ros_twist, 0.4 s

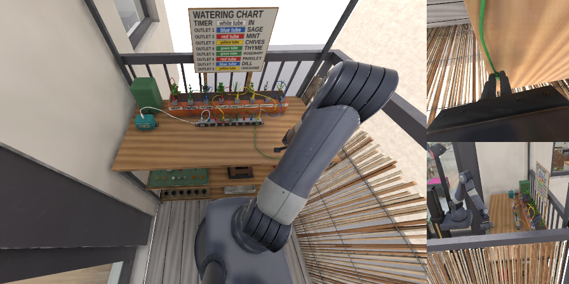R 382 -325 41, 12 -57 -81, 98 21 0, 12. Base. Camera 13 150 697, 58 -3 -81, -4 -100 0

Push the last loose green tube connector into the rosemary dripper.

twist: {linear: {x: 0.022, y: -0.001, z: 0.072}, angular: {x: 0.29, y: 0.05, z: 0.01}}
gripper: {position: 0.000}
cmd_vel: {linear: {x: 0.000, y: 0.000}, angular: {z: 0.000}}
